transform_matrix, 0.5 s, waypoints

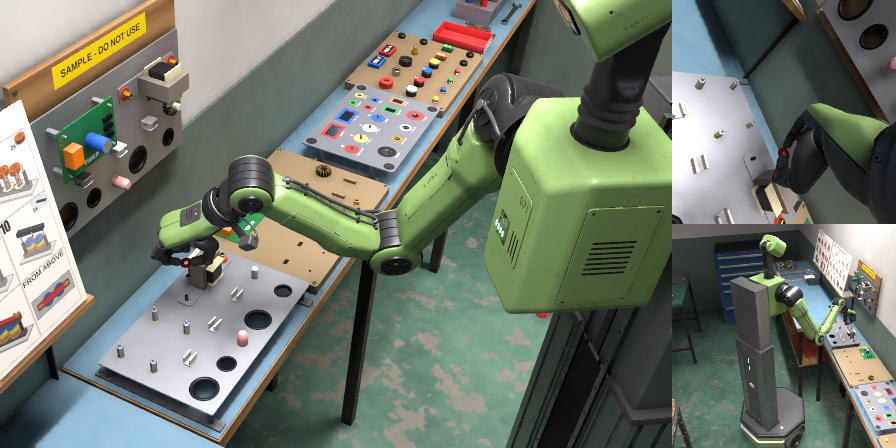R 536 -283 93, -2 -26 -97, 100 -8 0, 6, tips 18 32 107, 18 61 108, 7 45 64, -10 43 58. Base. Camera 524 727 1011, -18 -75 -63, -98 16 8
matrix: 0.075 0.997 -0.018 0.536 0.963 -0.077 -0.256 -0.283 -0.257 0.002 -0.966 0.093; gripper: 0.006; thumb: 0.018 0.032 0.107; index: 0.018 0.061 0.108; middle: 0.007 0.045 0.064; ring: -0.010 0.043 0.058
base: 0.000 0.000 0.000

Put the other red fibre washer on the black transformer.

matrix: 0.076 0.997 -0.017 0.534 0.964 -0.077 -0.256 -0.284 -0.256 0.003 -0.967 0.093; gripper: 0.000; thumb: 0.018 0.034 0.105; index: 0.019 0.056 0.106; ring: -0.010 0.042 0.058
base: 0.000 0.000 0.011
